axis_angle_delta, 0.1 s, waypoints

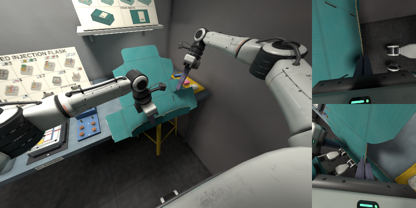R 552 -337 911, -14 44 -89, 55 -71 -44, 2. L 453 -138 816, 2 -20 -98, -100 -10 0, 3. Base. Head -22 44. Camera 145 -31 1253, 67 -27 -69, -38 -93 0

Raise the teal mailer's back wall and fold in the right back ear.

right position: 0.2 -0.1 -0.2; rotation: -0.32 -0.77 -0.55 1.8; gripper: 0.0
left position: 0.3 0.1 -0.2; rotation: -0.63 -0.66 0.42 0.8; gripper: 0.0
base: 0.0 0.0 0.0
head: 0.4 -0.6
